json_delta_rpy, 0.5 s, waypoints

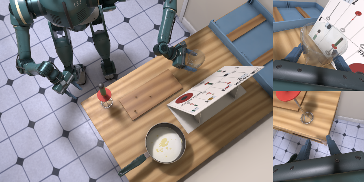R 493 -39 90, 39 48 -78, 77 -64 -1, 45. L 468 594 136, 30 84 -45, 94 -33 0, 82. Base. Camera 975 158 1331, -32 8 -94, 21 98 1

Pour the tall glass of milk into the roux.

{"right": {"position": {"x": 0.0, "y": -0.3, "z": 0.0}}, "left": {"position": {"x": -14.8, "y": 21.5, "z": -44.6}, "rotation": {"roll": 0.1, "pitch": 0.2, "yaw": 5.5}, "grip": 0.67}, "base": {"forward": 0.2, "left": 0.0, "turn_left": 0.0}}
